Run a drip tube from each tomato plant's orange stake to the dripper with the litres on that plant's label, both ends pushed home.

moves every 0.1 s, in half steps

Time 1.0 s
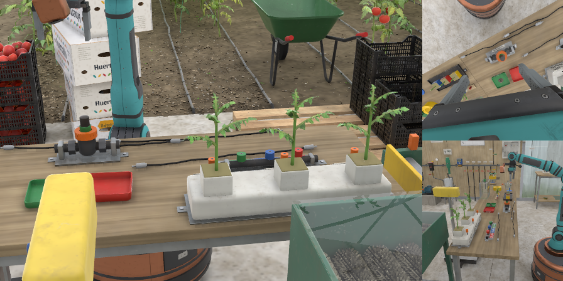C526 R409599602500600500600500493110

R500498503500500500487
R503502500497504502500
R509508498491510507478
R518522491481522512500
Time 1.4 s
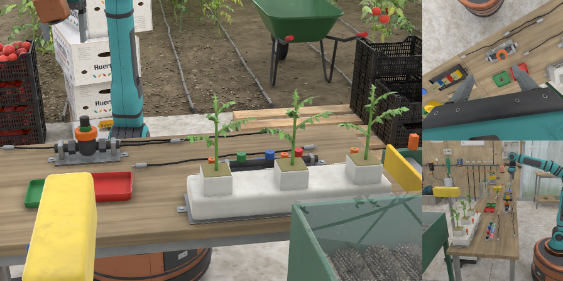C526 R409601602498600497599502490084

R529538485471534518487
R546558474466546519500
R560574466464554515487
R572588459468560507500
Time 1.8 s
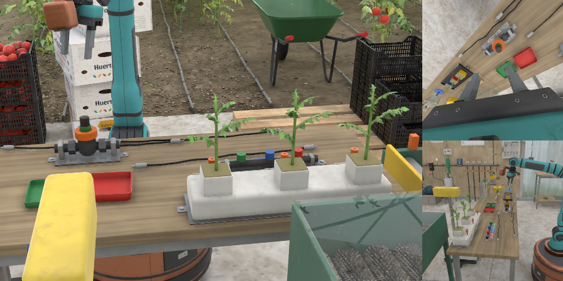C526 R417611597484597481592507462058

R580598456472562499487
R586602454476562496500
R586604454478560494487
R584604455478558502500
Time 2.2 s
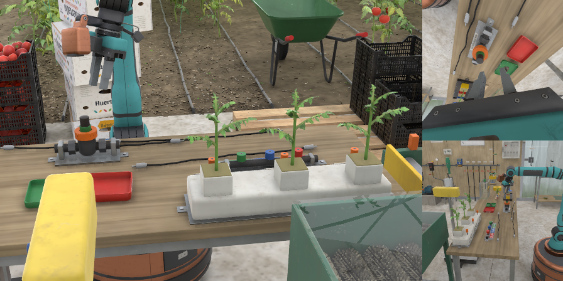C526 R432629589477594475572498431032

R582604459481558512500
R582604462484558525500
R580602466484558538500
R574598471484552545500
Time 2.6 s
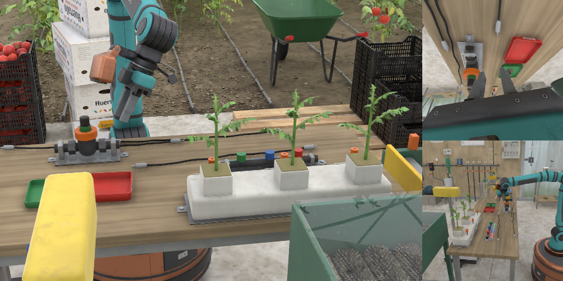C526 R445647582454586477544500410032

R564594475486546547500
R551584481487534538500
R536572487491524527500
R519554495494514515500
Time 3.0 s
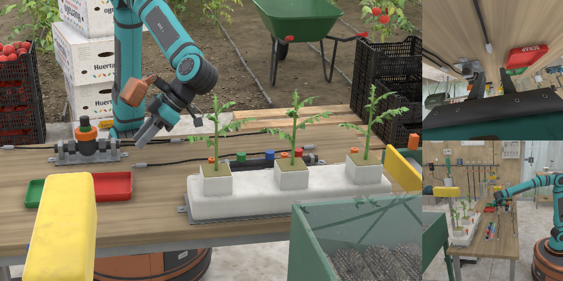C526 R455663578432571483525500403032

R507538499
R501522502
hold
R498500501500500500500
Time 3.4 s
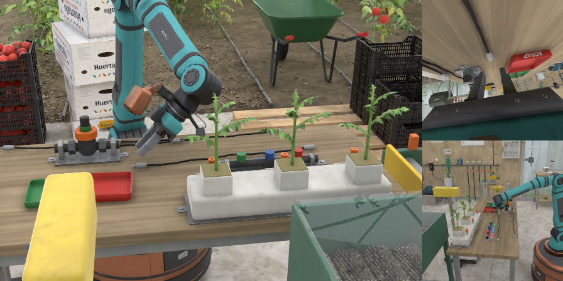C526 R455666578431571483524500403032

hold
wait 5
R498496504
R496494505
hold
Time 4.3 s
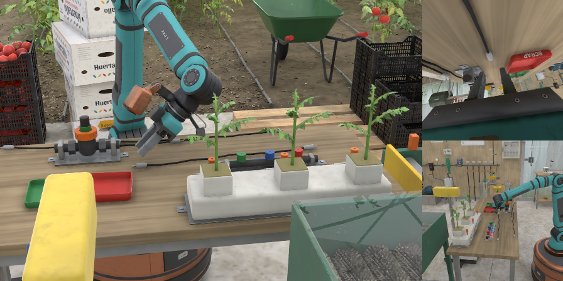C526 R455666578431571483524500403032

R497496502
hold
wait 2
R498504501
R498514501
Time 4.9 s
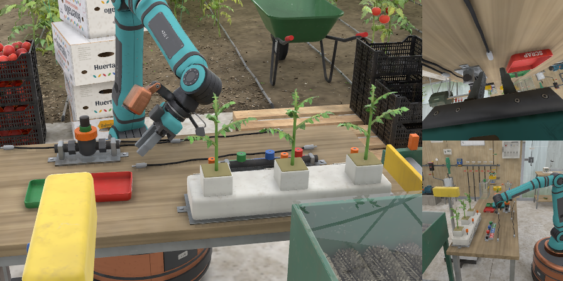C526 R455666578431571483524500403032

R498530501
R500540500
R500542500498500501500
R500536500
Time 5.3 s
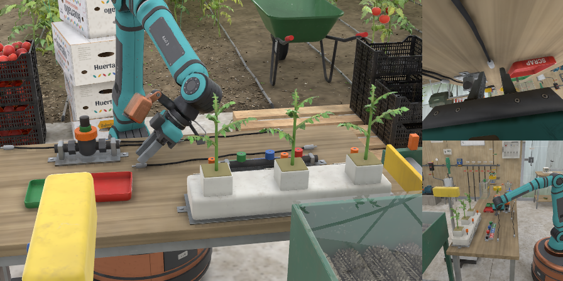C526 R455672578431570483524500403032

R500526503
R498514504
R500506503
R498500501
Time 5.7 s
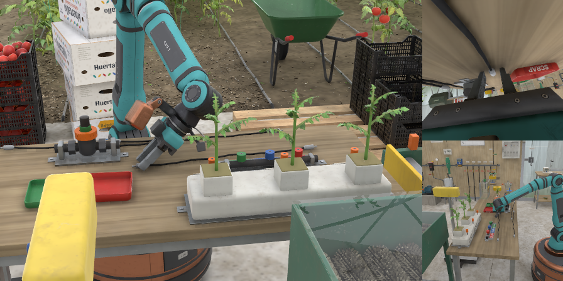C526 R455676578431570483524500403032

R498498501500500500468
hold
hold
hold
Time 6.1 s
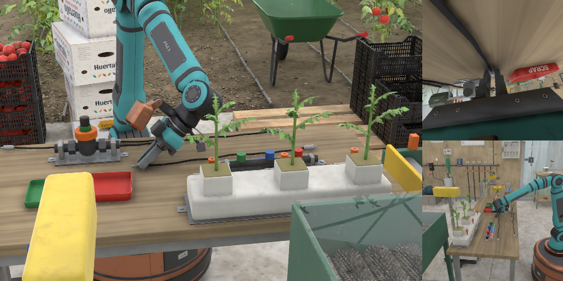C526 R455676578431570483524500403011

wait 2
R498490501
R501482502
R510468503498500494500
R524460502496502488500
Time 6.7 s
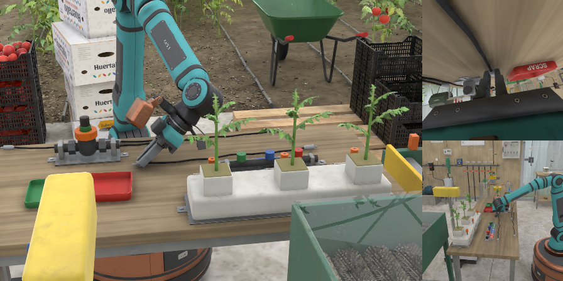C526 R456674578431570483524499403011

R550454499492506476500
R578456496487510464500
R606462493483514452500
R626466493481516444500
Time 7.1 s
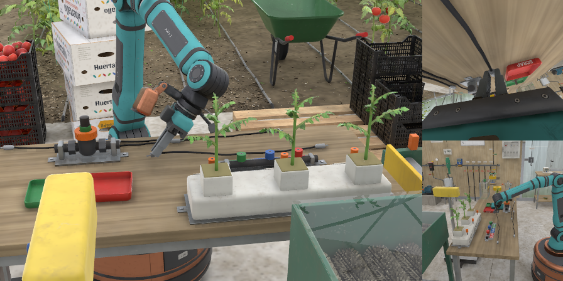C526 R467667577444581481518489402011

R639468493481518436500
R643470492484520434500
R643470492488518433500
R645472491494514434500
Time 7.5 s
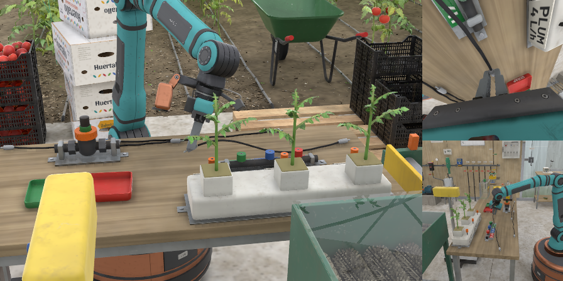C526 R491662576474594477500476403011

R641472492497508434500
R631474492501502433500
R608472495506498432500
R580470499506496429500
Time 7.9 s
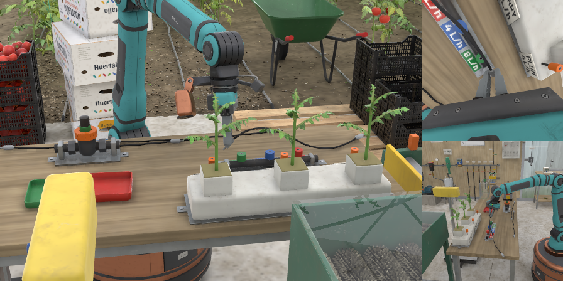C526 R516658575515597479488481403011

R548466500509498427500
R524464504510500424500
R506468505510500429500
R498476504509500437500
